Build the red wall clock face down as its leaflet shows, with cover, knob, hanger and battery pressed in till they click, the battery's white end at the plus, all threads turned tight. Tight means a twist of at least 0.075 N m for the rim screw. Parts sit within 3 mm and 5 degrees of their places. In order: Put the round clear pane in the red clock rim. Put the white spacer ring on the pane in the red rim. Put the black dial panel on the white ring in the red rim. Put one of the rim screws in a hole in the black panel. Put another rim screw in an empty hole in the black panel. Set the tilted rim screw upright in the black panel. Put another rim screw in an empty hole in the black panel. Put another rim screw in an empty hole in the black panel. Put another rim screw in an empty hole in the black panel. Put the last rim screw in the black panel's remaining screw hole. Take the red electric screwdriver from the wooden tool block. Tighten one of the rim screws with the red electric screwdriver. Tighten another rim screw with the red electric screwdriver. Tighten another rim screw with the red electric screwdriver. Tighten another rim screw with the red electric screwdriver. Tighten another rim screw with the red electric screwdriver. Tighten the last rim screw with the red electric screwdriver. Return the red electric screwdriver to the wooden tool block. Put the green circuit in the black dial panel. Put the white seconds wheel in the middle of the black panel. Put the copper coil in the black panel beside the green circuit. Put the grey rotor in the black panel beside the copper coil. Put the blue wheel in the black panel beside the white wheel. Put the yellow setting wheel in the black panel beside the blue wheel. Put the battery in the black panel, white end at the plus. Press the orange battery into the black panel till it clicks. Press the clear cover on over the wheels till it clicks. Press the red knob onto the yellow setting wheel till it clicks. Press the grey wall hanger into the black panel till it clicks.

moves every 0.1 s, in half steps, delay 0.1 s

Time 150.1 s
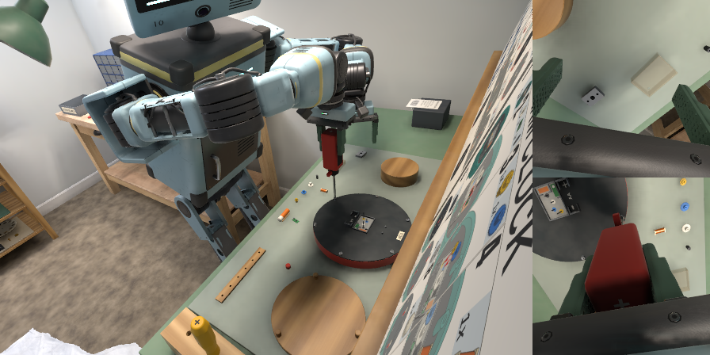C535 R526612432498600498423500564042e478549373 L550636475500600500401500514109e562583551

hold
R500516500
hold
hold
hold
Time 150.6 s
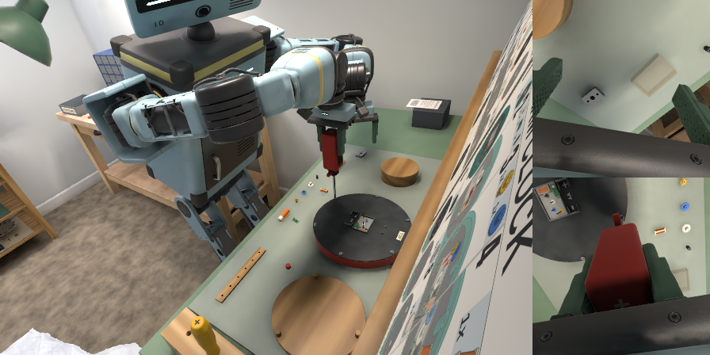C535 R526612432498600498423500564042e478549373 L550636475500600500401500514109e562583551

hold
hold
R500514500
R500514500
R500514500
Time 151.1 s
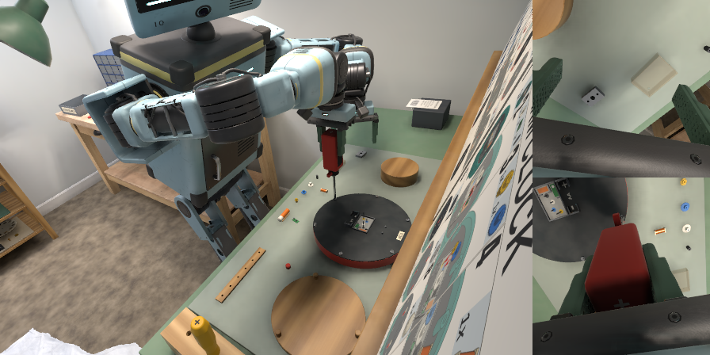C535 R526613432498600498423500564042e478550373 L550636475500600500401500514109e562583551

hold
R500514500
hold
hold
R500514500
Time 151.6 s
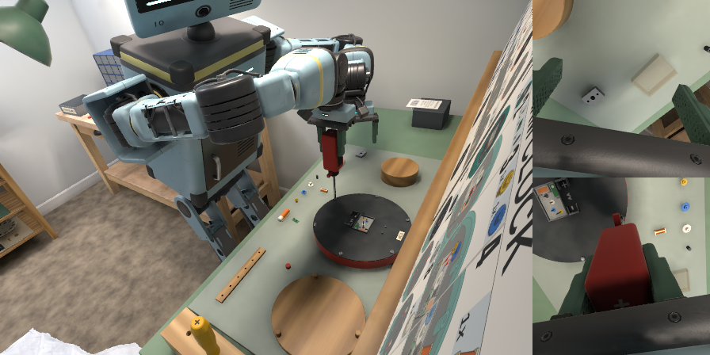C535 R526613432498600499423500564042e478550373 L550636475500600500401500514109e562583551

hold
hold
hold
hold
R498514501
